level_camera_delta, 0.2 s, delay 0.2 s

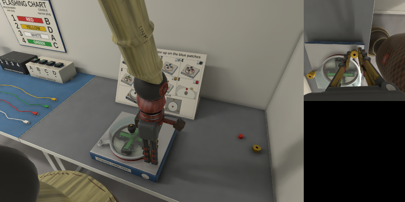R -10 520 379, 0 100 0, -31 0 -95, 25. Base. Camera 1393, -2 61 79, 100 3 0

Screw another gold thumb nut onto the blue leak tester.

R500499501500607500475
